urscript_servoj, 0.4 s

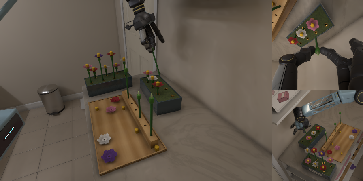R joints -28 44 27 64 -39 75 4, 753 495 275, 28 -18 -94, 60 80 2, 10, tips 0 -18 175, 30 95 177, 0 15 177, -30 108 170. Torso joints 439. Camera 543 -266 479, 13 85 -51, 98 -18 -5
servoj([-0.4837, 0.7751, 0.4650, 1.1107, -0.6798, 1.3103, 0.0741])
rq_move(238)
set_thumb([0.000, -0.018, 0.175])
set_index([0.030, 0.095, 0.177])
set_middle([0.000, 0.015, 0.177])
set_ring([-0.030, 0.108, 0.170])
set_torso([0.439])

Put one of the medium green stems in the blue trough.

servoj([-0.4598, 0.9542, 0.5080, 0.7915, -0.4807, 1.4283, -0.0721])
rq_move(255)
set_thumb([0.000, -0.005, 0.170])
set_index([0.030, 0.095, 0.176])
set_middle([0.000, -0.004, 0.168])
